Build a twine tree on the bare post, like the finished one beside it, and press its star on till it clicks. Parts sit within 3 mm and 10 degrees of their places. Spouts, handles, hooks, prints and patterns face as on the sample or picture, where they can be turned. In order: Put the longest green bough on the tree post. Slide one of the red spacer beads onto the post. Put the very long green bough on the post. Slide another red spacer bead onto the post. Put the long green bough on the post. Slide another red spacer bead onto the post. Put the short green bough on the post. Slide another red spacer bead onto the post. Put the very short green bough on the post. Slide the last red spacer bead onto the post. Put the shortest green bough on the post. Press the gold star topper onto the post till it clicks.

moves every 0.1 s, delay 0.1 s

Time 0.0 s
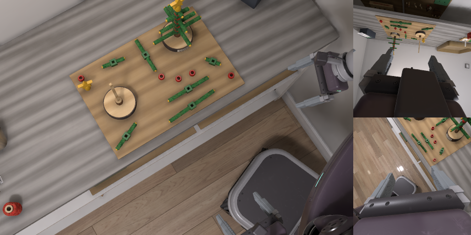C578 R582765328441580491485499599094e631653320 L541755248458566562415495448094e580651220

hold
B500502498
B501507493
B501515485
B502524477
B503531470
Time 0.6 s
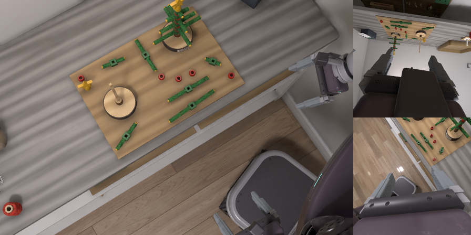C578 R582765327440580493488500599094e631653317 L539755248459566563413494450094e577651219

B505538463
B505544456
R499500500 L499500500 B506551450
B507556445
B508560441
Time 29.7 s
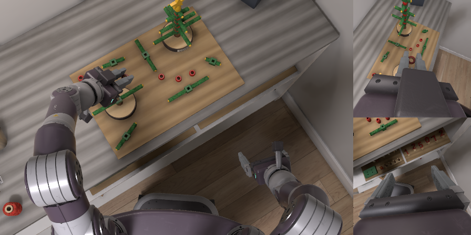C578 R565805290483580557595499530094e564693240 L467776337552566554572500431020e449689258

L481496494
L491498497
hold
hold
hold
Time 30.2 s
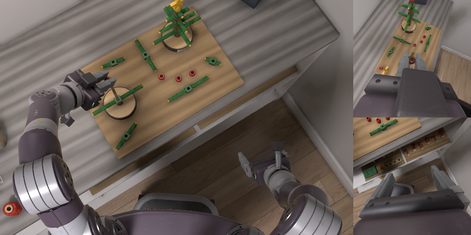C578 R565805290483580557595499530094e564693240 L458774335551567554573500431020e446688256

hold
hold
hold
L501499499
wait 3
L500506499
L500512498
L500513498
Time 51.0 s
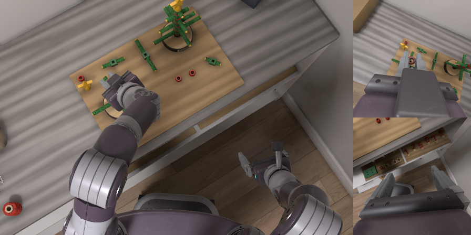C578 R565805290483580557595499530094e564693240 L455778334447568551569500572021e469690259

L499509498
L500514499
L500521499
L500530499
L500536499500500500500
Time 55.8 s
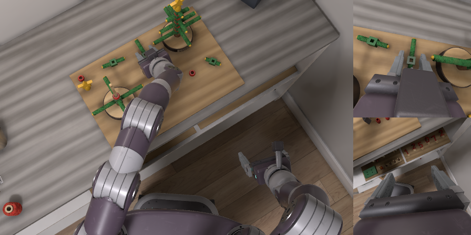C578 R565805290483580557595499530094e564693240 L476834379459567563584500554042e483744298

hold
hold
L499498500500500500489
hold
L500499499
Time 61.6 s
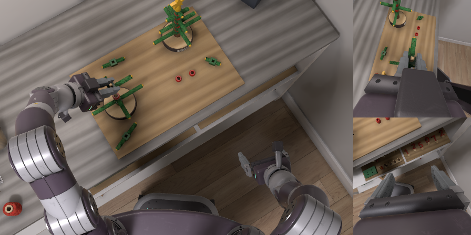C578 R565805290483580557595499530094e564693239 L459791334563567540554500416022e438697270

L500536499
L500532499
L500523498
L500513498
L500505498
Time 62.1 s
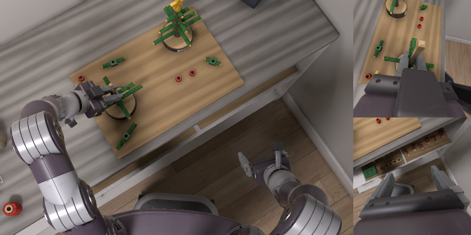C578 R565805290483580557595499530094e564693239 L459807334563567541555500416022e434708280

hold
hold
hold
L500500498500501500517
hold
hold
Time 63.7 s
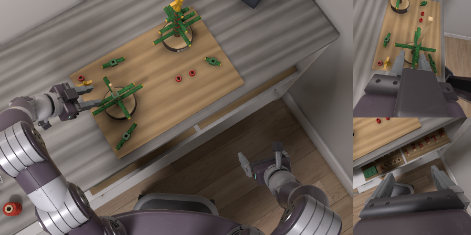C578 R565805290483580557595499530094e564693240 L440801330564567537550500414035e425707274

L464526524500507501500
L468530526500506501500
L471533527500504501500
L474532526500503501500
L477530524
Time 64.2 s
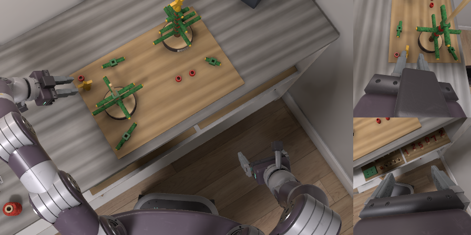C578 R565805290483580557595499530094e564693240 L422814342567568529540499408031e413729284

L483524519501499500497
L490517513501499500497
L495509507
hold
hold
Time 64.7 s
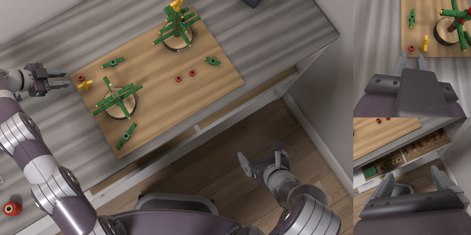C578 R565805290483580557595499530094e564693239 L413825351568568527538499408028e409749288

hold
hold
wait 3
L502499499
hold
hold
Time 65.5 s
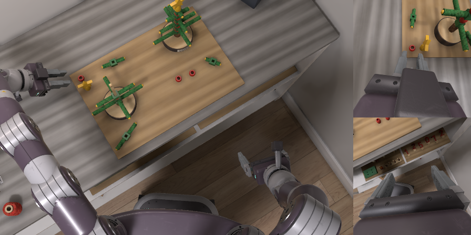C578 R565805290483580557595499530094e564693239 L413826351567568528539499408028e409749288

hold
L505501500
L509505502501499500500
L516508506
L521509508
L521511508
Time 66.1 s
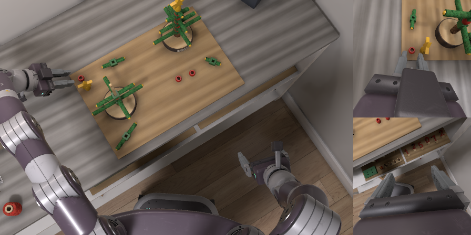C578 R565805290483580557595499530094e564693239 L417828352567568529540500408028e411749290

L518513506
L512512504
L506508501
L501503500
L500501499
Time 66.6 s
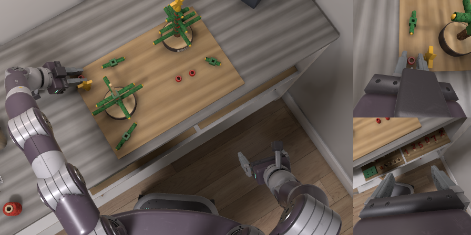C578 R565805290483580557595499530094e564693239 L425834356567568529540500408028e414753292

hold
L501499499500500501472
hold
hold
hold
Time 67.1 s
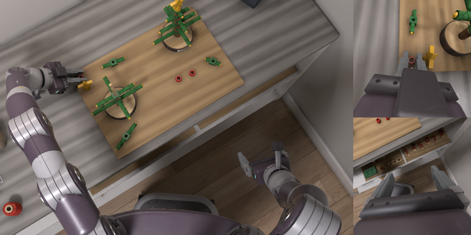C578 R565805290483580557595499530094e564693239 L425835356567568529540500408021e415753293

L500497499
L500493500
L499486500
L500473500
L501461500
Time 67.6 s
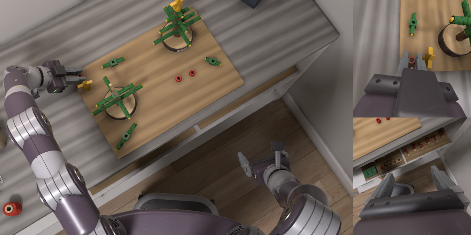C578 R565805290483580557595499530094e564693239 L424831356567568529540500408021e415751292

L505452497500499500500
L509449493500498499500
L514449489500494499500
L518450487499490500500
L521452484499487500500
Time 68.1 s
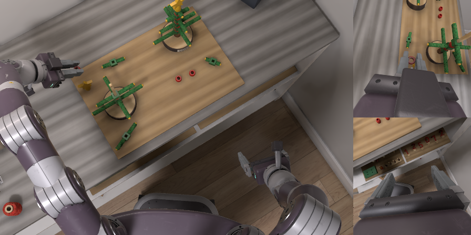C578 R565805290483580557595499530094e564693239 L428806353564568535547501412021e418728288

L524454482500486500500
L526457481500486500500
L528459480499487499500
L532463478499488499500
L534467477500490500500
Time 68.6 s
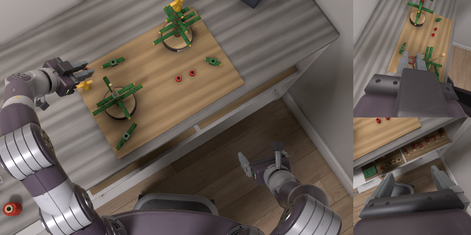C578 R565805290483580557595499530094e564693239 L441784344554568550568500426021e432700272

L535474477
L533481479
L525490485499500499500
L517496491
L508499496
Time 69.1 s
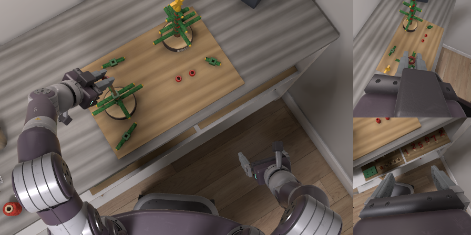C578 R565805290483580557595499530094e564693240 L457773335550568553573500432021e445688257

L503499498
hold
L500499499
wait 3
L499499500
hold
hold
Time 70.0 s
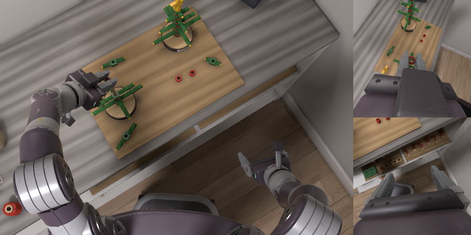C578 R565805290483580557595499530094e564693240 L458773334550568553573500431021e446687256

hold
L500505499
L500511498
L500513498
L500513499
L500511499
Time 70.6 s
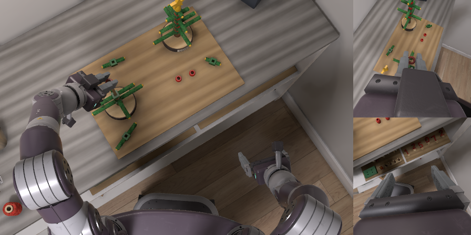C578 R565805290483580557595499530094e564693240 L458777334550568553573500431021e445689258

L500510499
L500515499
L500522499
L500531499
L500537499
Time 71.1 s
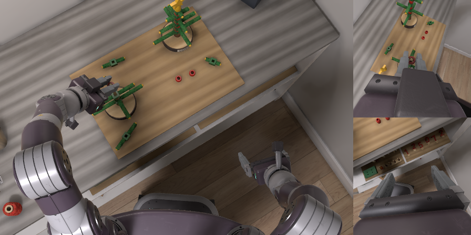C578 R565805290483580557595499530094e564693240 L458786334550568553573500431021e443692263

L500537498
L500532498
L500523498
L500513499
L500505499
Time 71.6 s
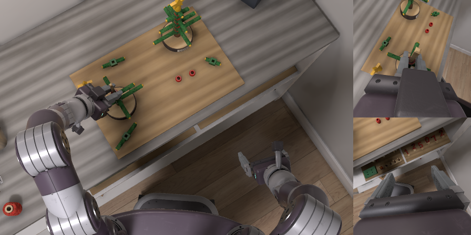C578 R565805290483580557595499530094e564693240 L458803335550568553573500431021e439703274

hold
hold
hold
L500501498500500500517
hold
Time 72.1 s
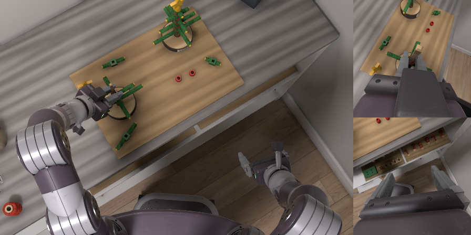C578 R565805290483580557595499530094e564693240 L458804335550568553573500431021e439704275

hold
hold
L499497498
L496494495
L492490487500499501500
L489486478499497501500
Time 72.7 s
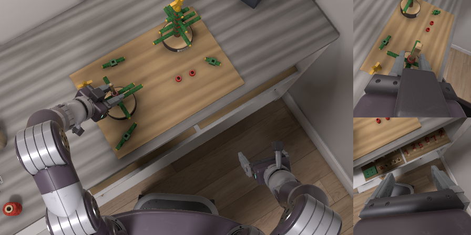C578 R565805290483580557595499530094e564693240 L457804334550568553573500431038e439703274

L491490470499495501500
L497499465498494501500
L504512463498493501503
L511523464498493501500
L514533468498494501500
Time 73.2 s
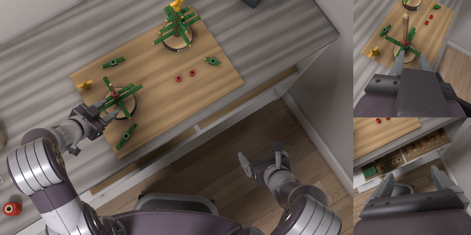C578 R565805290483580557595499530094e564693240 L455803318544570556579500439041e439697264

L515539473498496501500
L513540479499497501500
L510538485
L507531490
L504521494
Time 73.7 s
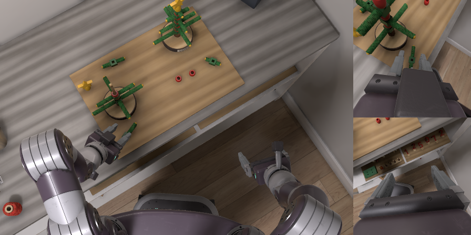C578 R565805290483580557595499530094e564693239 L462823306538572558583500445041e439712273

L502511497
hold
L500500499
hold
hold
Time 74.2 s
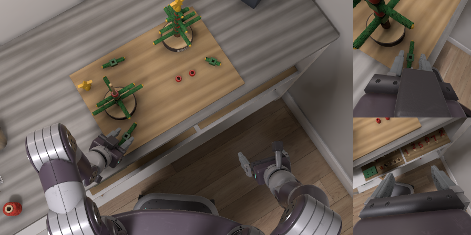C578 R565805290483580557595499530094e564693240 L463829305538572558583500445041e438719276

L501502502
L502505504
L502510506
L502513506
L502512504
L502508502
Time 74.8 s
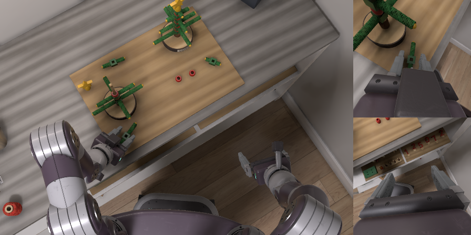C578 R565805290483580557595499530094e564693239 L464833307538572558583500445041e439723279

hold
L500500499
hold
L500499499500500500489
hold
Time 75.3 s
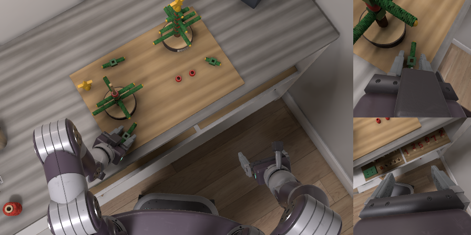C578 R565805290483580557595499530094e564693240 L464835308538572558583500445041e439725281

hold
hold
L500500499500500500470
hold
hold
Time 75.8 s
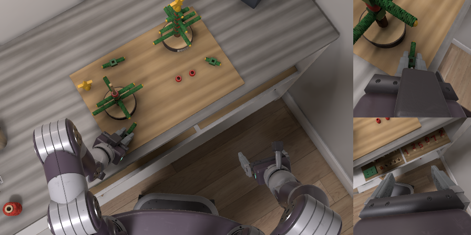C578 R565805290483580557595499530094e564693240 L464835308538572558583500445022e439725281

hold
L499497498
L497492497
L490487492
L480485483
L469485477
L462483476
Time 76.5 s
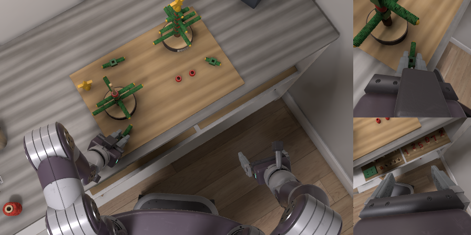C578 R565805290483580557595499530094e564693240 L460831304538572558583500445022e434721276

L461478481
L465471490
L472464501500497500500
L481459511500492500500
L490459517500487500500
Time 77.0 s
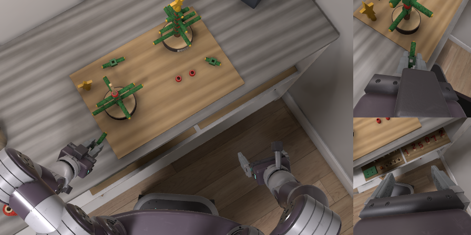C578 R565805290483580557595499530094e564693240 L441817296537572558584500446022e422707260

L497464519500484500500
L500469519500482500500
L501472519500482500500
L502474519500482500500
L504474520501482500500
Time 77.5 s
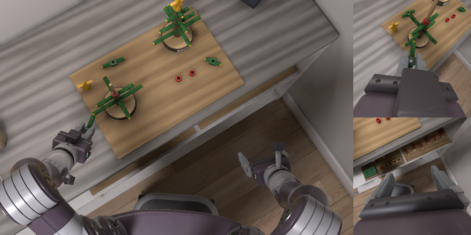C578 R565805290483580557595499530094e564693239 L439799306519573566596500473022e439692251

L506475520501481500500
L506475521501481500500
L507477520500483500500
L507480517500485500500
L508483516500486500500e510498494
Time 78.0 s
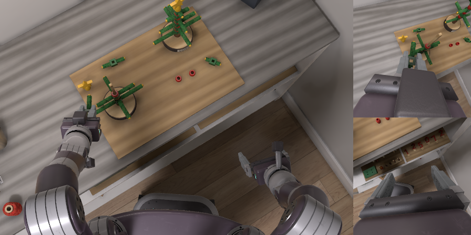C578 R565805290483580557595499530094e564693239 L442787317496572569600500506022e453686241

L509484516501487500500
L510484517501486500500
L510485518500486500500
L513485521500488500500
L515486522500490500500
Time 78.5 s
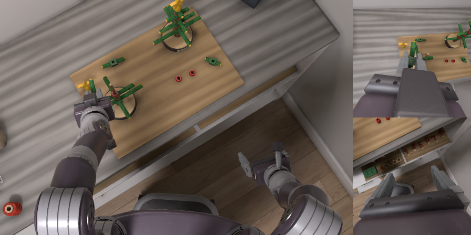C578 R565805290483580557595499530094e564693240 L447778326479572566595500530022e458683244

L513489517500494500500
L510494510
L504497504
hold
L499499499
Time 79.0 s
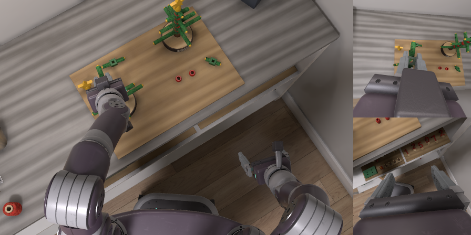C578 R565805290483580557595499530094e564693240 L453774334473572564592500539022e461683249

hold
hold
L501501500500497500500
L502502500500494500500
L505504501500490500500
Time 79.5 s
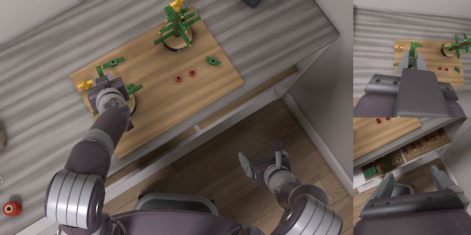C578 R565805290483580557595499530094e564693240 L453774334471572563591500542022e461683250

L507506502500488500500
L506510501500490500500
L503511500500494500500
L500510499
L500509499
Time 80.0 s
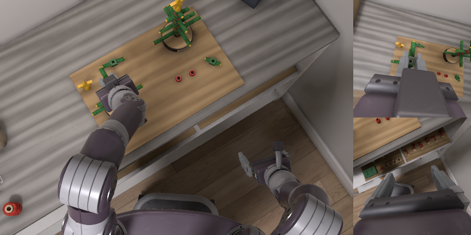C578 R565805290483580557595499530094e564693240 L455779335462572557583500555022e465686256

L500511499
L500516499
L499525499
L499533499
L500534499
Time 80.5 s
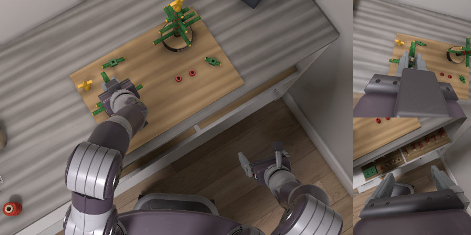C578 R565805290483580557595499530094e564693240 L455789335462572558583500555022e467690262

L500531498
L500522498
L500512498
L500504499
hold
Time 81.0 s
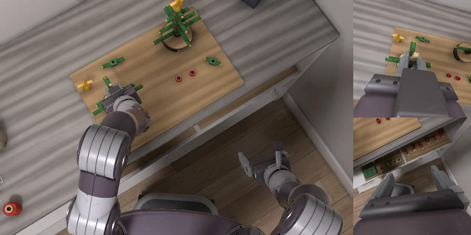C578 R565805290483580557595499530094e564693240 L455801335462572558583500555022e470697272

hold
hold
L499500499500500500517
hold
hold
L500499499
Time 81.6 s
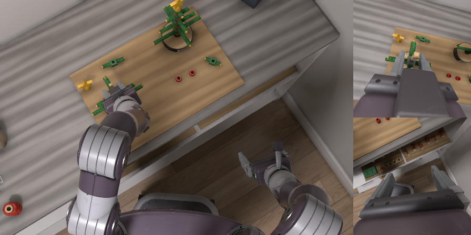C578 R565805290483580557595499530094e564693240 L455801335462572558583500555039e470698272

L501497497
L503494493
L509489488500502500500
L517483483500504500500
L527483483500508500500
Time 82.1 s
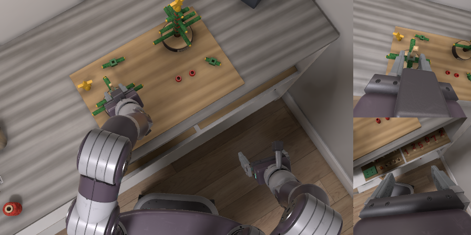C578 R565805290483580557595499530094e564693240 L458798332463572559585500553039e471696269

L534488487501512500500
L539496496501515500500
L540505505501517500500
L538514513500518500500
L535519518500518500500
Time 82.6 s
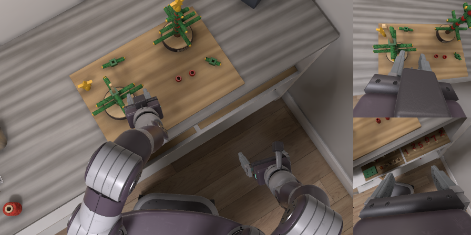C578 R565805290483580557595499530094e564693240 L477796330478571567595500532039e476693263

L532522520501519500503
L530524520501519500500
L527526521501519499500
L525527522501519499500
L523529522501519499500
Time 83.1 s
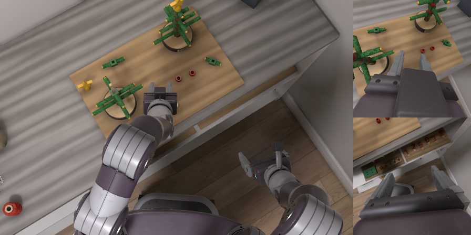C578 R565805290483580557595499530094e564693240 L493808341500570572600500499042e481704273

L522531522501518499500
L519533520501515499500
L516532518501511499500
L512526515501507499500
L508517510501504499500
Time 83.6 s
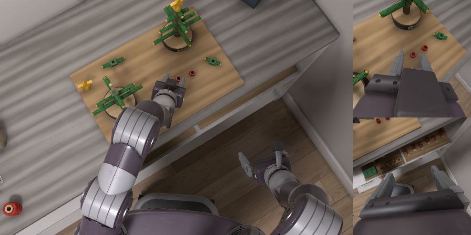C578 R565805290483580557595499530094e564693240 L503825353519569570597500474042e482720286

L504509506
hold
hold
hold
hold
L501502501
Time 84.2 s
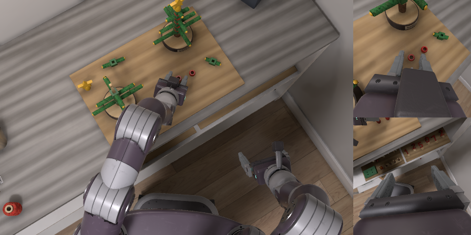C578 R565805290483580557595499530094e564693240 L505829355521568570596500472042e483726289

L502505504
L502510506
L501513506
L501511504
L500506501
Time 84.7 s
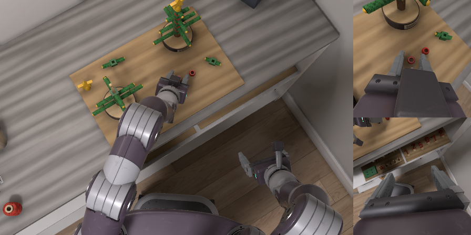C578 R565805290483580557595499530094e564693240 L506834358521568570596500472042e484730291

L500502500
hold
hold
L499499499500500500488
hold
